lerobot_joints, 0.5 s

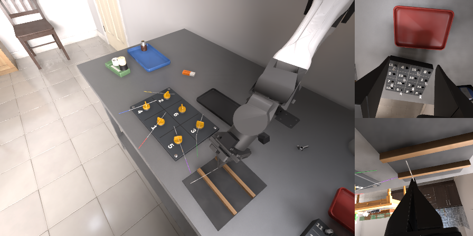R joints 10 1 125 18 99 12, 421 -254 51, 60 -5 -80, 8 100 -1, 0. L joints 46 15 83 79 89 43, 259 49 139, 2 -4 -100, 4 100 -4, 75. Camera 646 -159 496, -40 -52 -75, -78 62 -1
{"right_j1.pos": 10.1, "right_j2.pos": 0.6, "right_j3.pos": 125.4, "right_j4.pos": 18.3, "right_j5.pos": 99.1, "right_j6.pos": 11.9, "right_grip.pos": 0, "left_j1.pos": 45.8, "left_j2.pos": 15.1, "left_j3.pos": 83.2, "left_j4.pos": 79.2, "left_j5.pos": 89.5, "left_j6.pos": 43.4, "left_grip.pos": 100}

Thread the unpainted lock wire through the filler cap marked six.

{"right_j1.pos": -7.6, "right_j2.pos": 1.1, "right_j3.pos": 122.5, "right_j4.pos": 18.5, "right_j5.pos": 94.3, "right_j6.pos": 4.4, "right_grip.pos": 0, "left_j1.pos": 45.8, "left_j2.pos": 15.1, "left_j3.pos": 83.2, "left_j4.pos": 79.2, "left_j5.pos": 89.5, "left_j6.pos": 43.4, "left_grip.pos": 100}
